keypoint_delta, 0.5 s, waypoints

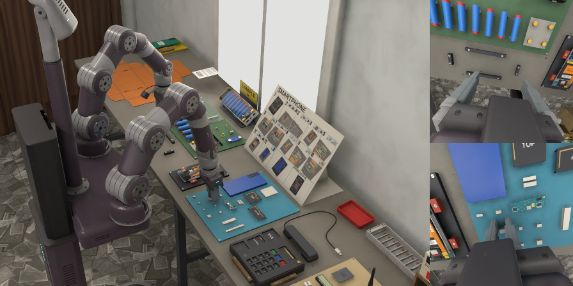R 0 1339 1563, 10 99 6, 47 0 -88, 19. L -199 1220 1922, 0 100 0, 46 0 -89, 94. Base. Camera 1354, 0 58 82, 100 0 0

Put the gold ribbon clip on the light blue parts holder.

R496480502503500501503500501 B500500500
